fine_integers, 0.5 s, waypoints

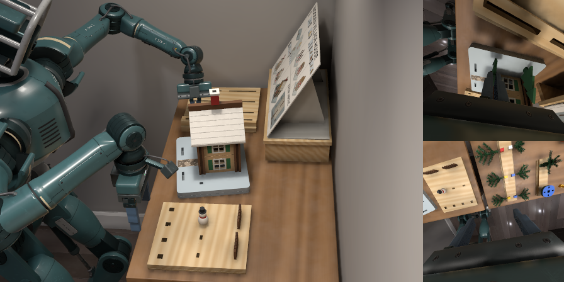R 423 -322 328, 0 0 -100, 0 -100 0, 84. L 435 346 97, 8 -44 -90, 99 17 0, 5. Base. Camera 739 -1220 1202, -13 79 -60, 99 12 -6
42331,-32236,32838,-31414,11,5,8400,43510,34627,9738,17783,21105,-4169,506,0,0,0

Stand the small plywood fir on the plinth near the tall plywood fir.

42324,-32237,32852,-31410,8,-1,8400,43859,32896,9771,17795,21133,-4079,21,0,-2,0
